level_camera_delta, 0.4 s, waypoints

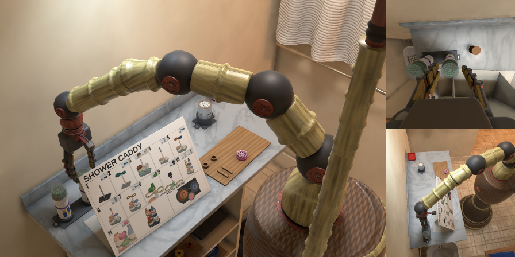R -362 1202 1101, 1 100 -1, 68 0 73, 65. Base. Camera 1370, 0 68 74, 100 -1 0

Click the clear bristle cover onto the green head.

R525435490500500501515 B500500500
